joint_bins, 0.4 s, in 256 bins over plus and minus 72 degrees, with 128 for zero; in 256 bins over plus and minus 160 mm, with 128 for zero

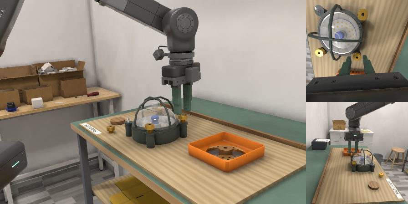R joints -20 47 70 0 63 -121, 628 136 91, 0 0 -100, 63 78 0, 32. Torso joints 413. Camera 616 -608 298, -9 97 -24, 100 8 -5

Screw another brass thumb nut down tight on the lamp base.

128 129 129 128 126 55 0 128
